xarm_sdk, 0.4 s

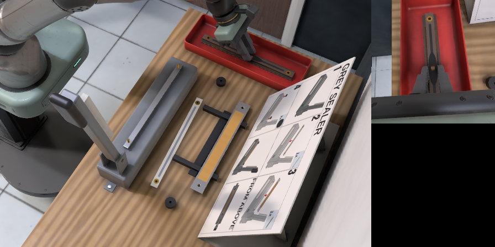R 606 290 23, 55 -1 -84, -1 -100 0, 17. Camera 838 -514 1097, -23 43 -87, 88 47 0
arm.set_servo_cartesian([605.5, 290.3, 23.2, 179.8, -33.1, -0.8])
arm.set_gripper_position(130)

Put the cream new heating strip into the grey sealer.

arm.set_servo_cartesian([605.6, 290.3, 26.6, 179.9, -33.1, -0.8])
arm.set_gripper_position(246)
